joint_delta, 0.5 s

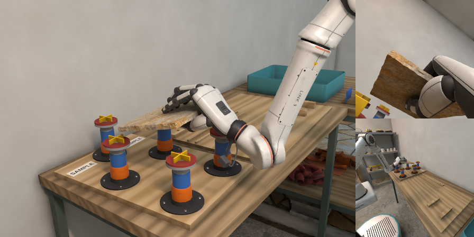R joints -34 48 110 77 -118 26, 740 263 1038, 96 -11 -24, 24 -3 97, 11, tips 21 36 177, 29 67 176, 6 69 175, -17 70 171, -39 73 155. Torso joints 541. Base. Camera 241 1080 1355, 47 -81 -34, -87 -49 -4

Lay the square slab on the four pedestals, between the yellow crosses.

R499508503497491532489t503534490i499489495m500499499r500499500l500500500 B500500500
